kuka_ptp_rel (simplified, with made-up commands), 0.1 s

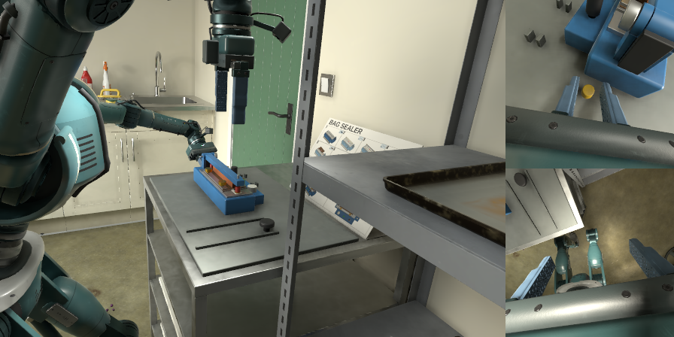R joints 152 36 -120 98 -42 96 -129, 379 -173 383, 0 0 -100, 0 -100 0, 110. L joints 67 63 -86 36 -33 84 -108, 495 505 36, 28 -71 -64, -93 -36 0, 31. Torso joints 362. Base. Camera 224 -765 481, 31 90 -31, 95 -31 5

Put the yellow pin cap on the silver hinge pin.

L: PTP_REL {A1 -0.14, A2 -0.15, A3 0.03, A4 -0.23, A5 0.05, A6 0.01, A7 -0.14}
